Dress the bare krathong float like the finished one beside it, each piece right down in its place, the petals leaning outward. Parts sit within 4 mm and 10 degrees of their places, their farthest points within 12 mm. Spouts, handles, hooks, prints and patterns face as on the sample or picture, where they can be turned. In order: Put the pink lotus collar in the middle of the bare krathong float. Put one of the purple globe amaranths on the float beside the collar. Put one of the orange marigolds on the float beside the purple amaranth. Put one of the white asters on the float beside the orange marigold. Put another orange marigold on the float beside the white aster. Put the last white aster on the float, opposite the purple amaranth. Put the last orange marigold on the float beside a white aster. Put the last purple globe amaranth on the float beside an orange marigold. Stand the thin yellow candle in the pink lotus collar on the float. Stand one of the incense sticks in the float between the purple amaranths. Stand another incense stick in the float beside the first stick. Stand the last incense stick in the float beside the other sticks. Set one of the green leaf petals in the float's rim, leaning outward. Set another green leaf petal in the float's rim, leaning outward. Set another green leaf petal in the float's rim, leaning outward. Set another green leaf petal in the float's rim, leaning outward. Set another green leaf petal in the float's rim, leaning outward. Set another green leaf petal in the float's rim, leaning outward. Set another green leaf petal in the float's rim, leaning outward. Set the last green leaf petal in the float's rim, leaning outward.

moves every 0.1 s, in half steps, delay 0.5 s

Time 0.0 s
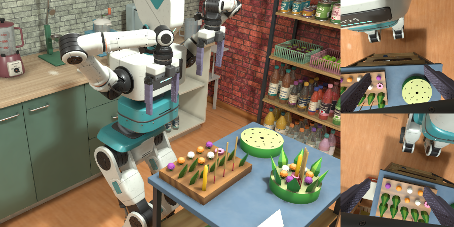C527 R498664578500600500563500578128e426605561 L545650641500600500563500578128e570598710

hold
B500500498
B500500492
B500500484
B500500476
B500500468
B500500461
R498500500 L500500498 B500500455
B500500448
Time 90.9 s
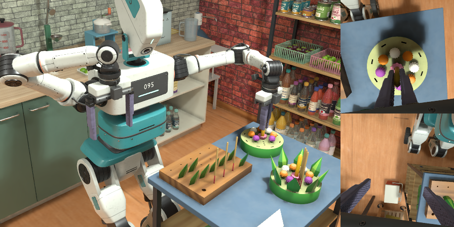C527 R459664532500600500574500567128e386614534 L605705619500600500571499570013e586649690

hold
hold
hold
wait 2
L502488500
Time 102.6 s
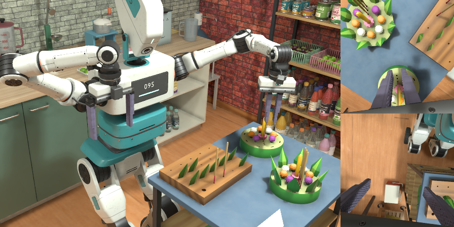C527 R459664532500600500574500567128e386614534 L599678580499600499400499499020e581623655

L398494437500428500500
L399504455500444500500
L411516473500468500500
L434522489498486500500
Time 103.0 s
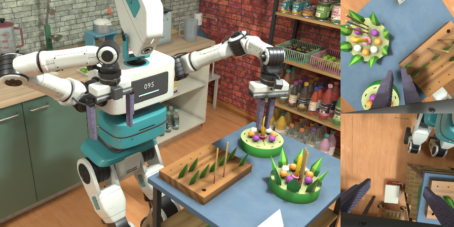C527 R459664532500600500574500567128e386614534 L582674559500600500410500457020e572619634

L463524497
L486520501500498502500
hold
hold
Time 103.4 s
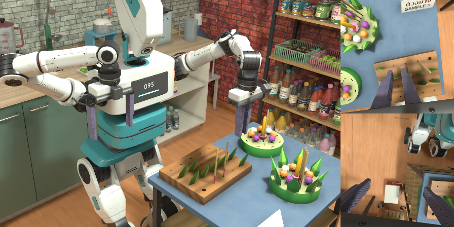C527 R459664532500600500574500567128e386614534 L563675550500600501429501429020e563615625

hold
L500510498
L499522496
L500542498
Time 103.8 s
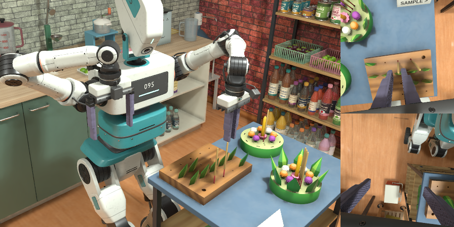C527 R459664532500600500574500567128e386614534 L558679550500600501431500427020e563615625

L500560500
L500574502
L502578502
L500574500e509520496
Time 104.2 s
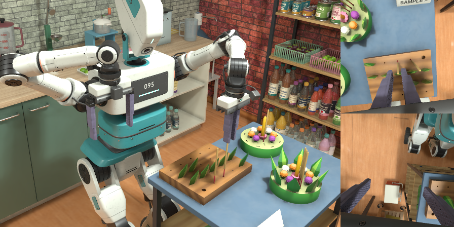C527 R459664532500600500574500567128e386614534 L558681550500600500431500428020e563616624

L500564500
L500546500
L500530500
L500514502
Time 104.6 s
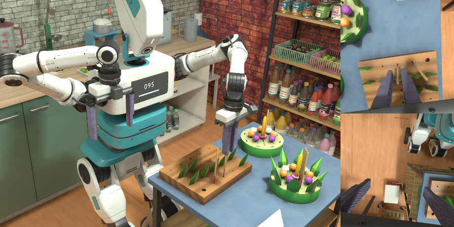C527 R459664532500600500574500567128e386614534 L558697550500600501431500428020e567621624

hold
hold
hold
L500500498500500500480
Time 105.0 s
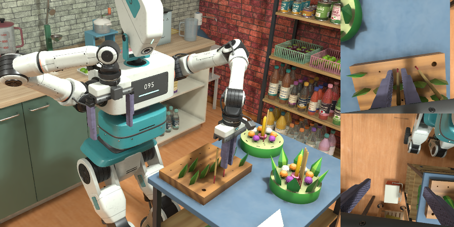C527 R459664532500600500574500567128e386614534 L558708550500600501431500428020e568625623

hold
hold
hold
hold
hold
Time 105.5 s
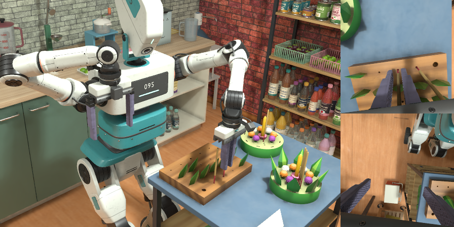C527 R459664532500600500574500567128e386614534 L558708550500600500431500428020e568625623

L500490500
L500474500
L500456500
L500442502
L511438512
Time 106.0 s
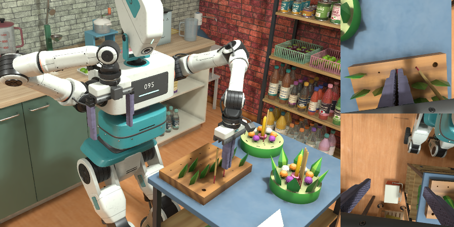C527 R459664532500600500574500567128e386614534 L558708550500600500431500428005e568625622

L527440531
L546450558500508500500
L566464583500520500500
L578476595500534500500
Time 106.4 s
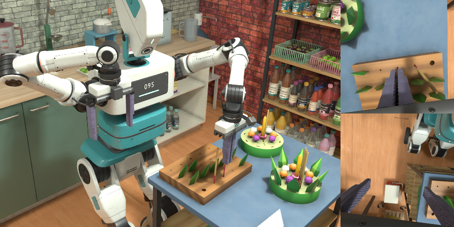C527 R459664532500600500574500567128e386614534 L558699550500600500431500428005e567622624

L581486598500548500500e538506598
L581492598502556500500
L581494598502558498500
L581500598500558498500
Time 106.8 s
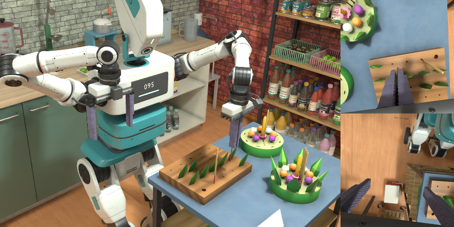C527 R459664532500600500574500567128e386614534 L568688562500600500426500433005e573618637

L581506598500556500500
L573516589500544500500e511532575
L560528576502526500500
L543532553502512500500
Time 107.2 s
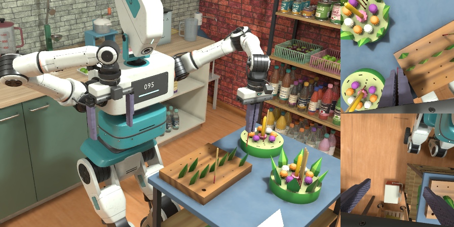C527 R459664532500600500574500567128e386614534 L589686586500600499404500472005e581621659

L522532526
L508522509
hold
hold
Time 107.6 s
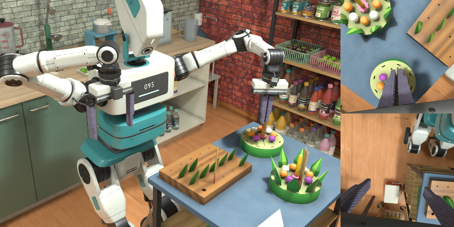C527 R459664532500600500574500567128e386614534 L603690605499600498400499500005e584629677

hold
L500508498
L500514498
L500518500
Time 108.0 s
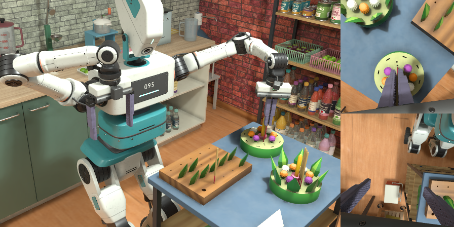C527 R459664532500600500574500567128e386614534 L605694607499600499400499501005e585632680

L500518500
L500516500
L500516500
L500522500
L500526500
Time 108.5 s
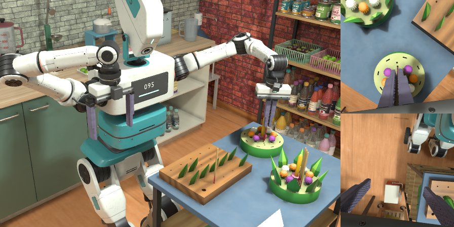C527 R459664532500600500574500567128e386614534 L605696607500600499400500500005e585633680

L500530500
L500532500
L500528500
L500520500
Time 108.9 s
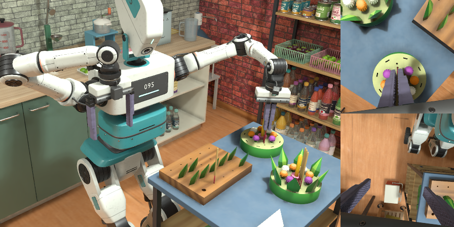C527 R459664532500600500574500567128e386614534 L605701607500600499400500500005e585634680

L500506500
L500502500
hold
hold
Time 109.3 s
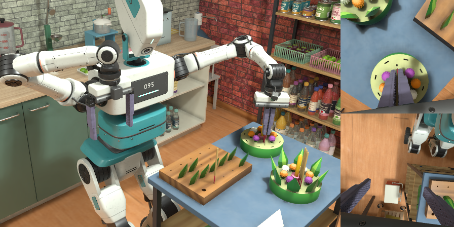C527 R459664532500600500574500567128e386614534 L605705607500600499400500500005e586636680

L500502500500500500515
hold
hold
hold
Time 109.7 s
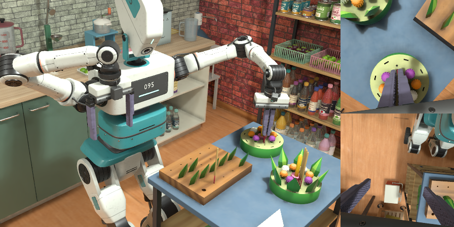C527 R459664532500600500574500567128e386614534 L605705607500600499400500500005e586636680

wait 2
L500496500
L500480500
L500460498e494482499
L499446496e493474493
L500438490
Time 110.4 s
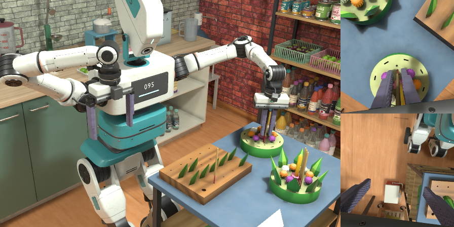C527 R459664532500600500574500567128e386614534 L605706607500600499400500500020e586636680

L500436457
L497440423
L485448395500498500500
L472458381500492500500
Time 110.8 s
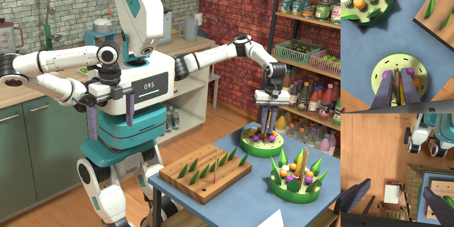C527 R459664532500600500574500567128e386614534 L605700607500600499400500500020e585633679

L459466378500472498500
L448470382500450498500e459472386
L433474389500436500500e448474392
L422476395500428500500
